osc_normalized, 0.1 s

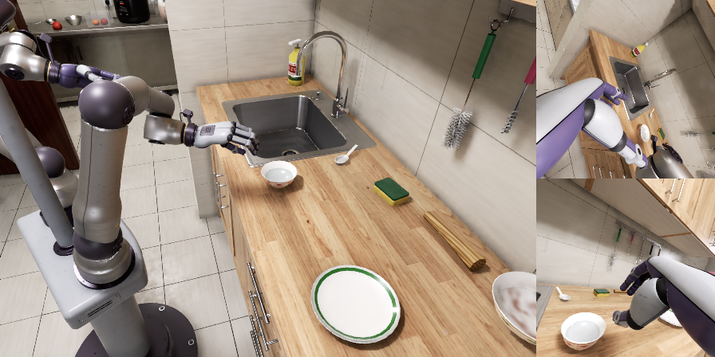R 458 -278 180, 65 -34 -68, 29 -71 64, 41, tips 17 22 137, 25 79 138, 6 80 138, -14 81 134. L 263 84 312, 47 -87 -17, -75 -49 44, 106, tips 17 12 136, 28 -115 137, 5 -116 138, -18 -116 134. Camera -81 -943 738, 54 58 -62, 74 -68 1

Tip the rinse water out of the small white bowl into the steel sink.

[0.053, 0.044, -0.076, 0.001, 0.110, 0.032, 0.36, -0.007, -0.045, 0.012, 0.006, 0.031, 0.011, 0.000, 0.016, 0.006, 0.000, 0.000, 0.000, 0.000, 0.000, 0.000, 0.000, 0.000, 0.000, -1.00, 0.000, 0.000, 0.000, 0.000, 0.000, 0.000, 0.000, 0.000, 0.000, 0.000, 0.000, 0.000]
